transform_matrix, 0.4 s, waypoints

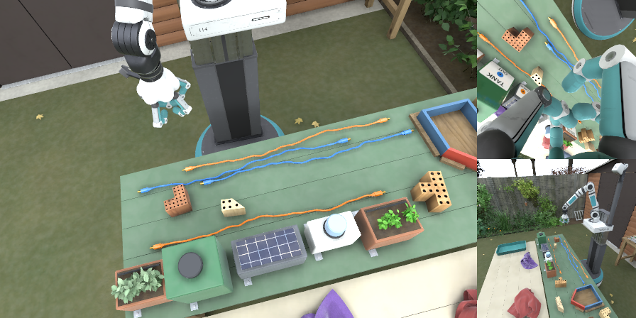R 439 -179 373, 0 0 -100, 0 100 0, 36, tips 0 27 107, 23 -8 121, 16 22 108, -14 19 120, -25 -8 108. Base. Camera 986 -10 1028, -48 -1 -88, 16 98 -10
matrix: -1.000 0.000 -0.002 0.439 0.000 1.000 -0.001 -0.179 0.002 -0.001 -1.000 0.373; gripper: 0.036; thumb: 0.000 0.027 0.107; index: 0.023 -0.008 0.121; middle: 0.016 0.022 0.108; ring: -0.014 0.019 0.120; little: -0.025 -0.008 0.108
base: 0.000 0.000 0.000

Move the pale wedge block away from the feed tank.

gripper: 0.039; thumb: 0.000 0.028 0.100; index: 0.028 -0.009 0.130; middle: 0.016 0.022 0.109; ring: -0.017 0.023 0.129; little: -0.026 -0.008 0.108
